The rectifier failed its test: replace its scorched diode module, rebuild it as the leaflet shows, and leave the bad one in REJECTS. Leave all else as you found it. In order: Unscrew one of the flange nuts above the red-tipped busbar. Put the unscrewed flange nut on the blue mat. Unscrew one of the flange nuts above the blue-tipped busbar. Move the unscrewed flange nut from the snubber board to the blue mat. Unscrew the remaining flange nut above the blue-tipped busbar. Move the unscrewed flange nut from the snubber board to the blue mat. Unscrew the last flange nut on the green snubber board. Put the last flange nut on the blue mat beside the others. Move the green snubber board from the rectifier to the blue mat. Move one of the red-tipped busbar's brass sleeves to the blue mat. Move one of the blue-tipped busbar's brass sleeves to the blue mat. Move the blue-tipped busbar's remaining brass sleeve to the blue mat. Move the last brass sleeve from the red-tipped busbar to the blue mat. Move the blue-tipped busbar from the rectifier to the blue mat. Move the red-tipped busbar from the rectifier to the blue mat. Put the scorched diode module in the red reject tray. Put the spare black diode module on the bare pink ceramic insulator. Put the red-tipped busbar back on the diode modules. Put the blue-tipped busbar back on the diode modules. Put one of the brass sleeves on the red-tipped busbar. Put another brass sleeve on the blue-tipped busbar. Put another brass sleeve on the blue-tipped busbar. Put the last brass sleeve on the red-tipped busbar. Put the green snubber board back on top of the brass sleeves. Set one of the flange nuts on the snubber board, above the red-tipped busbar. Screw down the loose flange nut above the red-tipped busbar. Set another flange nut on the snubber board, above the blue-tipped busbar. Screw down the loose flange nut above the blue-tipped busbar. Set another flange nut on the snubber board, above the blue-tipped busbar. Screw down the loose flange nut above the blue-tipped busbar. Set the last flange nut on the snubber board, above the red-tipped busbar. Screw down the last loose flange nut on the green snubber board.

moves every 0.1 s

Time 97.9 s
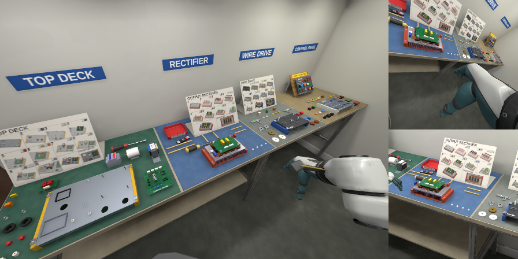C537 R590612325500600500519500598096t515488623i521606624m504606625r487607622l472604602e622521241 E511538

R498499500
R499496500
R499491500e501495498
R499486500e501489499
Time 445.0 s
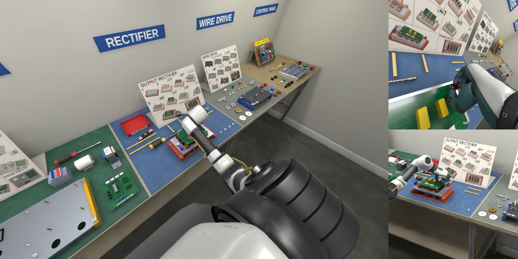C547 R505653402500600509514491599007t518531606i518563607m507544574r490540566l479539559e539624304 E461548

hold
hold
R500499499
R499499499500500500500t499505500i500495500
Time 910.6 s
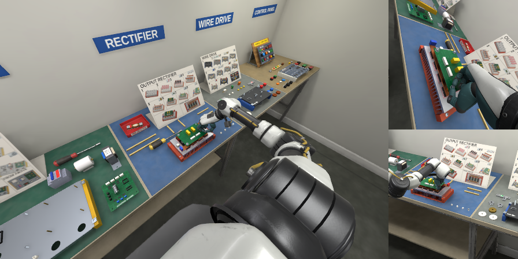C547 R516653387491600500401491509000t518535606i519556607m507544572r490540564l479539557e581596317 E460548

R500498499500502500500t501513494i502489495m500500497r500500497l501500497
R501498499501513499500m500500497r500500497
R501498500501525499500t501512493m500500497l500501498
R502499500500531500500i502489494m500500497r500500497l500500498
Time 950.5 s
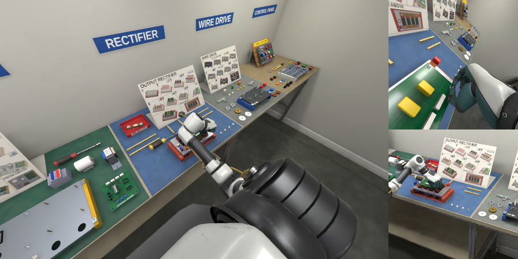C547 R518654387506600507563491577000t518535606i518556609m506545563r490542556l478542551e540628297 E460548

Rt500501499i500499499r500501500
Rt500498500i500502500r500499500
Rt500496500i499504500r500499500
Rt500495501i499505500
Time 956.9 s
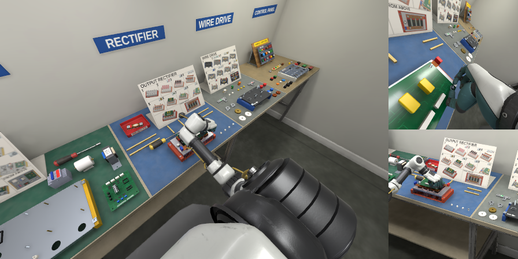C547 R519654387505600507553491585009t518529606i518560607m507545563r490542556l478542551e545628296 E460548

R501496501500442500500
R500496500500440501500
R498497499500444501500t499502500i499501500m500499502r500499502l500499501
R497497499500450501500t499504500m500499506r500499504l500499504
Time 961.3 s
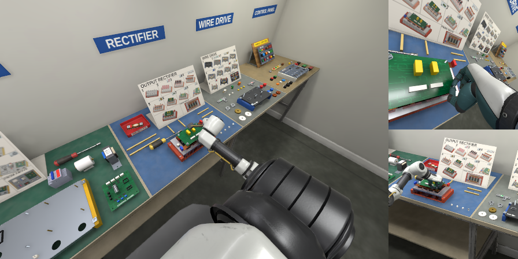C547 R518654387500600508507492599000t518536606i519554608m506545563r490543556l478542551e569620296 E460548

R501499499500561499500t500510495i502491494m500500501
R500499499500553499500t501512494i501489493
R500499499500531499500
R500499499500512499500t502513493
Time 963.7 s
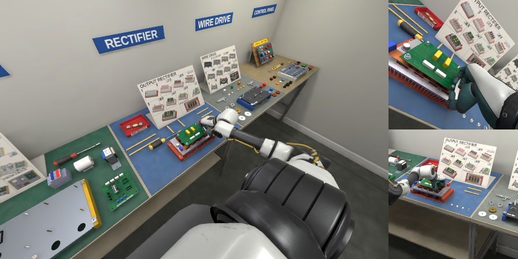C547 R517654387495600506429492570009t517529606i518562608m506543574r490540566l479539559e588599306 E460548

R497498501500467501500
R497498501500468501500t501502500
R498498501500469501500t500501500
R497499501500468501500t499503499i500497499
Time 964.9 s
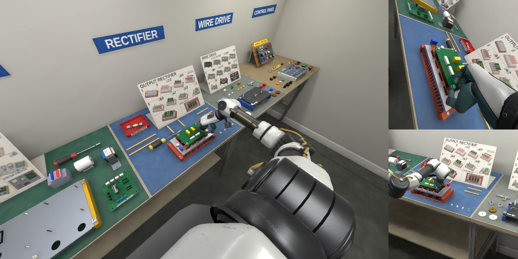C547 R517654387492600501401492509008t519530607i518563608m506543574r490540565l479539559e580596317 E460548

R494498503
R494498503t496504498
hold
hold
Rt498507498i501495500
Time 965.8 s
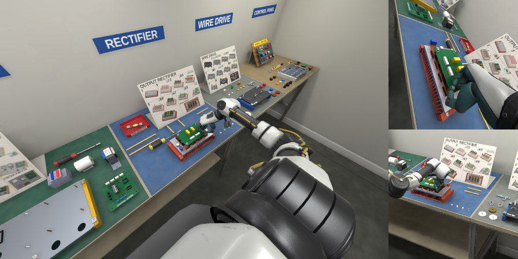C547 R516654388492600501401492509007t520528608i518557608m506543574r490540566l479539559e579597318 E460548

Rt498504498i500499499
Rt499506496i501497497m500500499
Rt499510494i502493495m500500497r500500498l500500498
Rt499511494i502492496r500500497
Rt498511494i501491496m500500497l501500497
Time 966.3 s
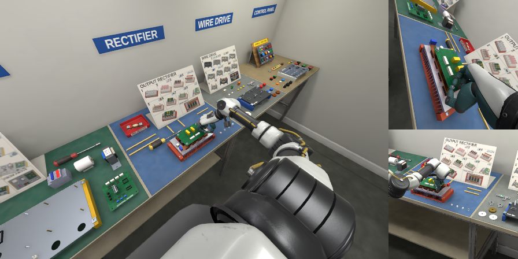C547 R516654388492600501401492509005t521530608i520557608m506543572r490540564l478539558e579597318 E460548

R495500501t498513493i501490495m500500497r500500497
Ri502489494m500500497r500500497l501501498
Rt498514493i502489494m500500497r500500497l500500498
Rt498515492i500488493m500500497r500500497l500500498
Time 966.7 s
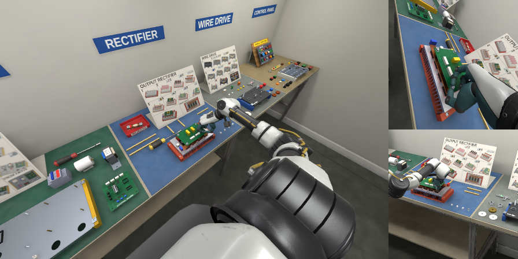C547 R516654388492600501401492509003t521531608i524554607m506543568r491540560l479540555e579597318 E460548

Rt498515492i497490494m500500497l500500498
Ri499489493m500500497r500501498l500501498
Rt499515491i502487491l500501498
Rm500501498r499501498
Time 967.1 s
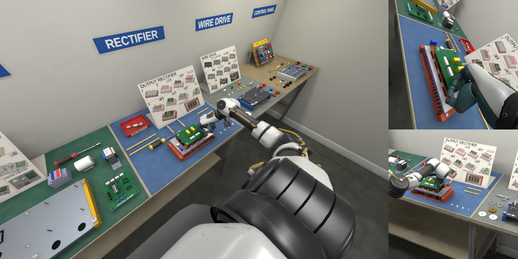C547 R516654388492600500401492509004t521531608i519555608m506544564r490541557l479541552e579597318 E460548

Rr499501499l500501499
Rm500501499l500501499
Rt498515491m500501499r500502499
hold
Rt497515491
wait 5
Rt496515491
hold
Ri503486491
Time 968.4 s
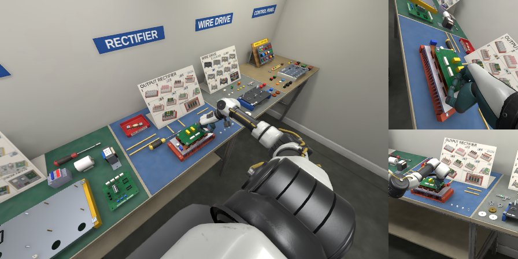C547 R516654388492600500401492509005t520531608i519555608m506545563r490543556l478542551e579597318 E460548

hold
hold
hold
Rt495515491
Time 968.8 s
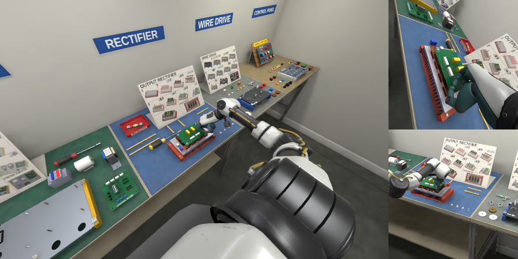C547 R516654388492600500401492509005t520531608i519555608m506545563r490543556l478542551e579597318 E460548

hold
Ri503486490
hold
hold
hold
Rt494515491
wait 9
R497501503500507500500
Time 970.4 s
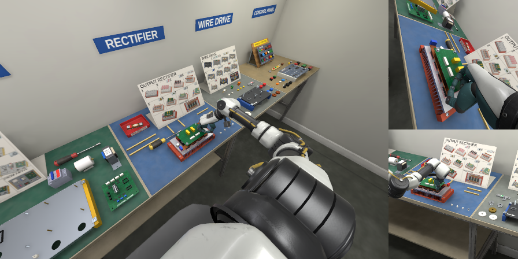C547 R516654388492600500401492509005t520531608i519555608m506545563r490543556l478542551e579597318 E460548

R498501503500520500500
R498501503501530500500
R498501503501533501500
R498501502501533501500
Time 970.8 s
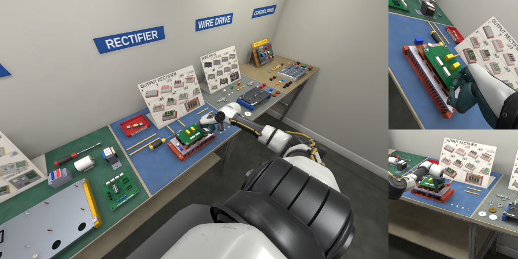C547 R516654388493600503410493544005t517531609i519556608m506545563r490543556l478542551e586594313 E460548

R497501502501532501500
R497501502501532501500
R497501502501534501500
R498501501501539500500t502514491i503486491
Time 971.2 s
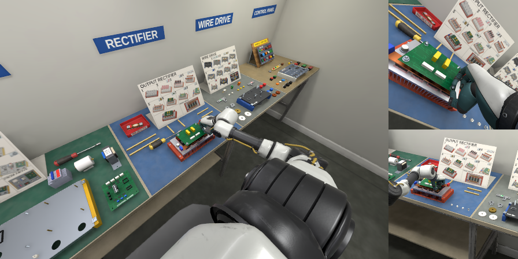C547 R517654388495600506440492580004t513531609i519555608m506545563r490543556l478542551e586602305 E460548

R498501500501544500500
R498501500501550500500
R497501499501556500500
R496501499501560500500
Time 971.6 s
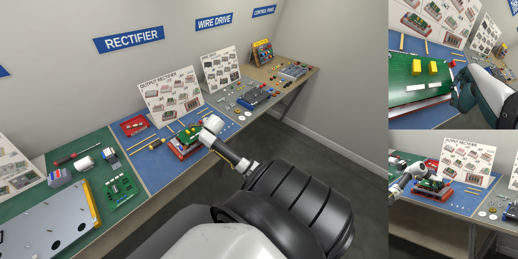C547 R518654388500600508505492600002t510533608i519554607m506545563r490543556l478542551e564622296 E460548

R494500498500560500500t506513493
R493499498500545499500t510513492i502490495
R492499499501522499500i502491496
R492498500501506500500
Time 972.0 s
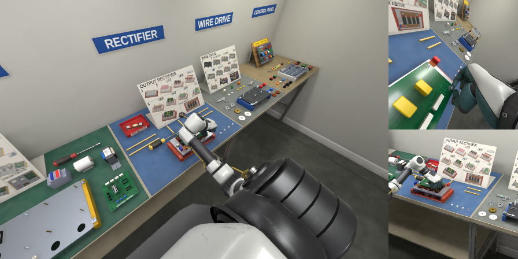C547 R519654387506600506562491578000t508536606i519552606m506545563r490543556l478542551e540628297 E460548

R492498500
Rt510510494i502491495
Rt508509494i502492495
Rt507506496i501496497m500500502r500499502l500499501
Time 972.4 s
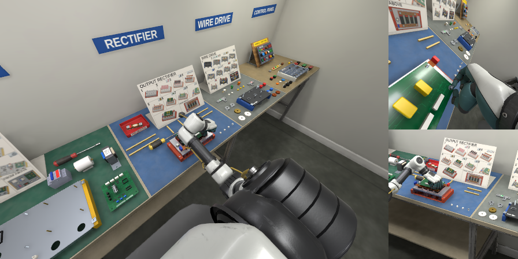C547 R518654386506600506563491577000t509537606i519552606m506545563r490543556l478542551e539628297 E460548

Rt506500499i499504500m500499507r500498507l501499503
Rt505496501i498509502m500497508r500498506l501498507
Rt506494501i499509502m500499508l500499504
Rt508494502i499508502r500500502
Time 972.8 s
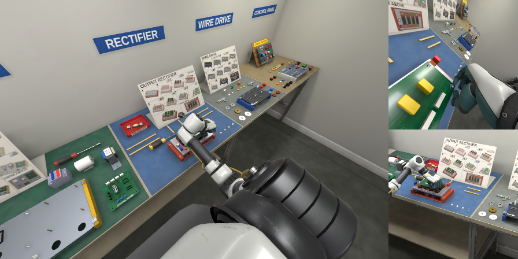C547 R518654386506600506563491577004t507533606i518562608m507543572r490540563l478540557e539628297 E460548

Rt510496501i500503501m500500502r500500502l500500502
Rt512497500m500500502r500500502
R495498503500494500500t513498500i500499500r500500502
R495497505500474501500t514499500r500500502l500500501
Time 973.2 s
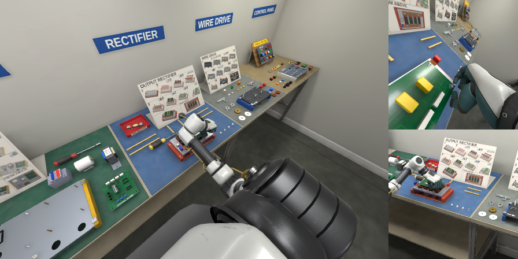C547 R518654386506600506557492581008t510531606i518563608m507543574r490540565l478540559e540628297 E460548

R494496506500453501500t516499500
R494496506501442501500t517500499
R493496506501441502500t516501498i500499499l501499501
R492496505500445502500t513502497
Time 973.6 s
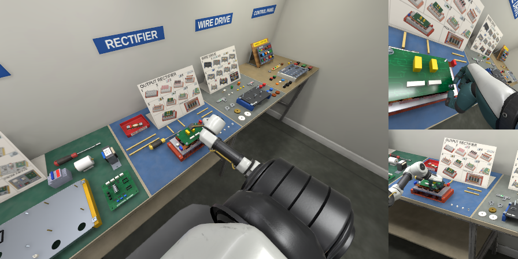C547 R518654388500600508481492598010t521528608i518563608m507543574r490540566l479539560e569619297 E460548

R491496503500451502500t509504497
R491496502500456502500t506505497
R493496501500462502500
R495496501500466501500t501506497
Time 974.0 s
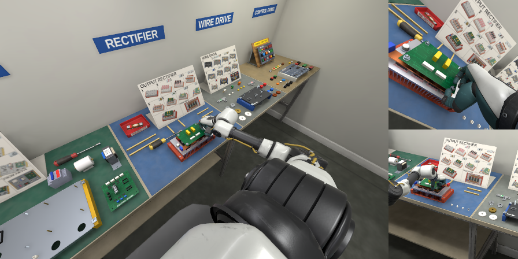C547 R517654388495600505429493570009t528528606i518563608m507543574r490540566l479539560e587600306 E460548

R497497501500468501500t499506497
R497497501500468501500t497506498
R498498501500467501500t496506498
R497498501500467501500t491502500i500499500
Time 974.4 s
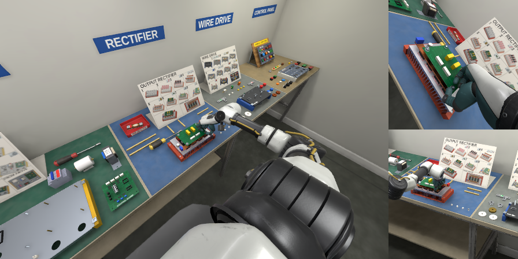C547 R516654388493600502405492531007t527531606i518562607m507543574r490540566l479539560e585595314 E460548

R496498501500470501500t493501500i500500501
R496498501500481501500t493501500
Rt493503499
Rt492503499
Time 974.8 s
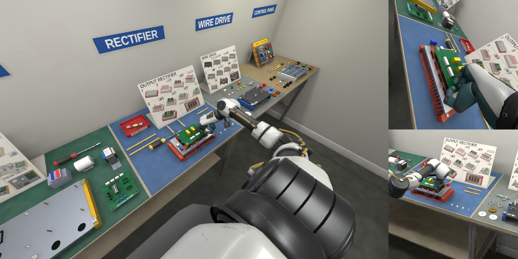C547 R516654387492600500401492509008t524530607i518562608m507543574r490540566l479539560e579597317 E460548

Rt492504499
Rt491504498
R498499504t490505497i500500499
R498499506
R498498506t490506497
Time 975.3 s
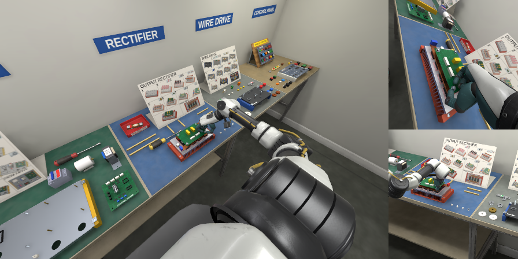C547 R516654387492600500401492509008t521530607i518562607m507543574r490540566l479539560e579598318 E460548

Rt489506497
Rt489506497
Rt489506497
Rt493508498i500496501
Rt496506499
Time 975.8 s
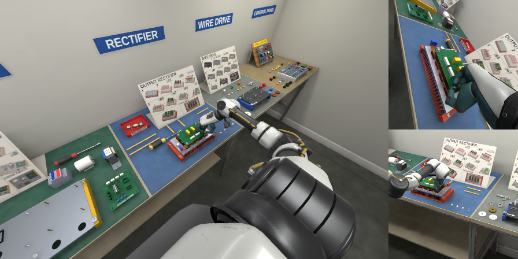C547 R516654388492600500401492510006t520531607i518561608m507543574r490540566l479539560e579598318 E460548

Rt497505499i500495500
Ri501495500
Ri501495500
R497499504t495506499i500500499
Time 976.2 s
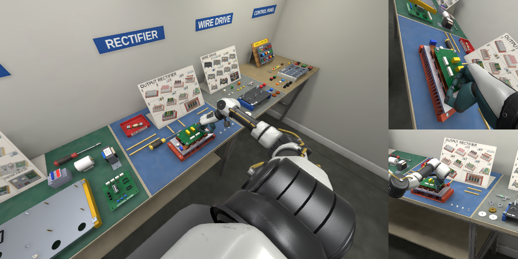C547 R516654388492600500401492510005t523530608i519557609m507543574r490540566l479539560e579597318 E460548

Rt495505497i501497498m500501499l500500499
Rt495510494i501493495m500500497r500500497l500500498
Rt496514492i502489493m500500497l501500497
Rt496514492i502489493m500500497r500500497
Rt496515492i503488493m500500497r500500497l501500497
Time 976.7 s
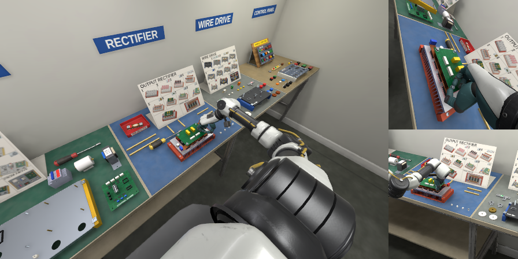C547 R516654388492600500401492509003t523531607i519556607m507544571r490540563l480539557e579597318 E460548

Rm500500497r500500497
Rm500500497r500500497l500500498
Rm500500497r500500497l500500498
Rm500500497l500500498
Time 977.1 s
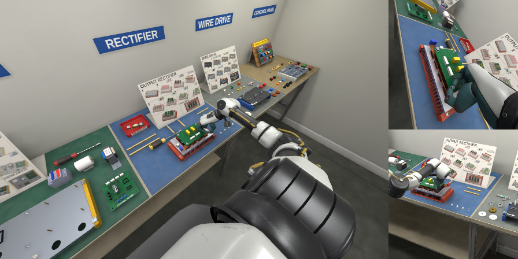C547 R516654388492600500401492509003t523532608i519556607m507544567r491540559l479539554e579597318 E460548

Rm500500497r500501497l500501498
Rm500500497
Rm500501498l500501499
Rr499501499l500501499
Rm500501499l500501499
Rr499501499l500501499
Rr500502499l500501499
hold
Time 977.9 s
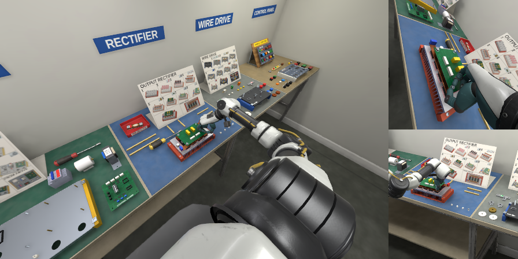C547 R516654388492600500401492509004t523532608i519556607m507545563r490543556l478542551e579597318 E460548

hold
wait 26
R497499504501503500500
R498499504501514500500
R498500504501526500500
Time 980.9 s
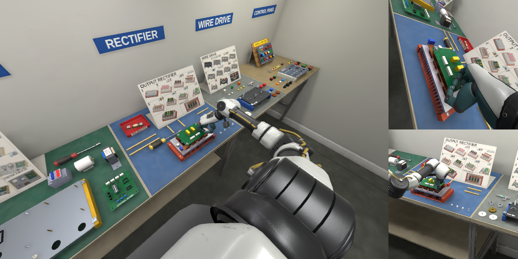C547 R516654388492600501402492517004t523532608i519556607m507545563r490543556l478542551e581596317 E460548

R499500503501532500500
R498500503501533501500i502489494
R498500502501532501500
R497500502501533501500t498514492
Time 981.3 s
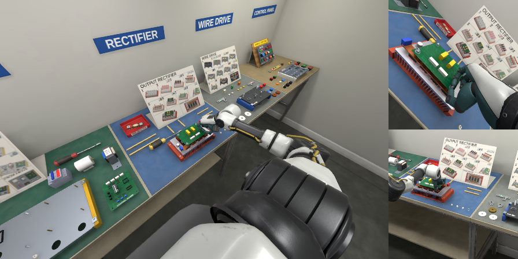C547 R517654389494600505420492559000t520534606i521554607m507545563r490543556l478542551e587596310 E460548

R498500501501533501500t499511494
R498500500501537500500
R498501500500542500500
R497501500500547500500
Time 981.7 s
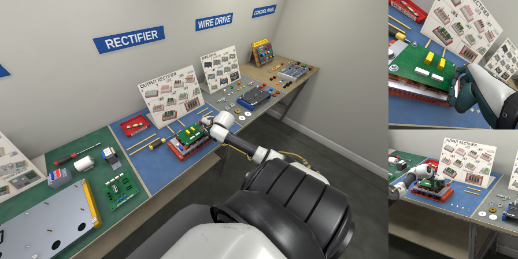C547 R517654389497600508460492591001t519534607i522554607m507545563r490543556l478542551e581609302 E460548

R498501501501553500500
R497501500501553500500
R496501501501535499500
R496501502500513499500t503512493i499489492
